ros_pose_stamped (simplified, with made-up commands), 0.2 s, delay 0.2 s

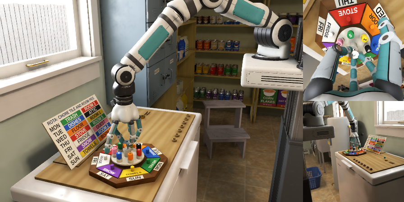R 546 419 110, -1 0 -100, -100 6 1, 23, tips 0 -17 146, 89 -29 145, 12 16 146, -12 17 146, -89 -29 145. Base. Camera 162 1226 568, 31 -89 -32, -94 -33 -1
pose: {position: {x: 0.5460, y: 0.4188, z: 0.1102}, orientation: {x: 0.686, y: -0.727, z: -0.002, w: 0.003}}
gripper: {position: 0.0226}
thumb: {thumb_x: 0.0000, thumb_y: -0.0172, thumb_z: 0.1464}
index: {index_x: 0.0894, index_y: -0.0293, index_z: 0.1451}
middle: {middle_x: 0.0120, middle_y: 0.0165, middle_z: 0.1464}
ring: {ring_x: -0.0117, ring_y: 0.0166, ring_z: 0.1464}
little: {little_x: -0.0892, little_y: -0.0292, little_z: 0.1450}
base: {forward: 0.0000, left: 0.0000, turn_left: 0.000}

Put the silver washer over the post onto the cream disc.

pose: {position: {x: 0.5458, y: 0.4183, z: 0.1066}, orientation: {x: 0.686, y: -0.727, z: -0.001, w: 0.003}}
gripper: {position: 0.0080}
thumb: {thumb_x: 0.0000, thumb_y: -0.0074, thumb_z: 0.1412}
index: {index_x: 0.0893, index_y: -0.0294, index_z: 0.1452}
middle: {middle_x: 0.0063, middle_y: 0.0100, middle_z: 0.1423}
ring: {ring_x: -0.0062, ring_y: 0.0100, ring_z: 0.1423}
little: {little_x: -0.0888, little_y: -0.0292, little_z: 0.1452}
